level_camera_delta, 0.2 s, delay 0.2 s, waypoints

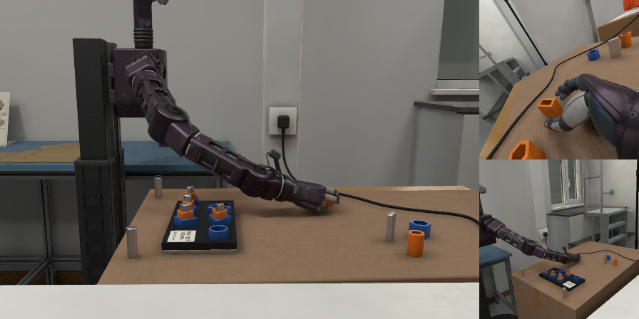R 216 290 1043, 57 38 73, 79 0 -62, 46, tips 12 10 105, 20 69 106, 5 69 105, -8 35 52, -18 33 47. Base. Camera 321, 0 19 98, 100 -1 0

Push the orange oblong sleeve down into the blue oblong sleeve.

R499467501500500500501t500500500i500501500m500500500r500499503l500500500 B500500500
